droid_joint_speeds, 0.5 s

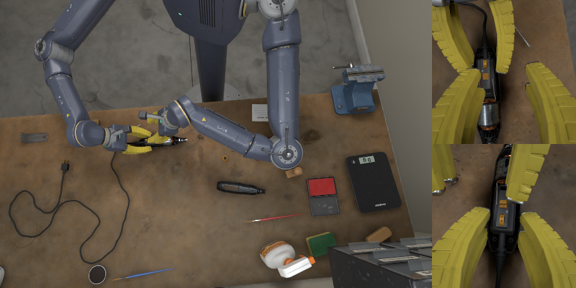R joints 60 33 -70 93 -100 88 -94, 527 -44 24, -33 62 -71, 88 47 0, 37. L joints 63 31 -78 127 75 -81 -125, 484 -31 65, 27 -54 -80, -88 -47 2, 56. Camera 635 302 991, -21 -9 -97, -40 92 0

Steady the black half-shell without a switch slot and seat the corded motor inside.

[0.00, 0.00, 0.00, 0.00, 0.00, 0.00, 0.00, 0.73, -0.03, 0.00, -0.01, -0.02, -0.03, 0.02, -0.03, 0.50]
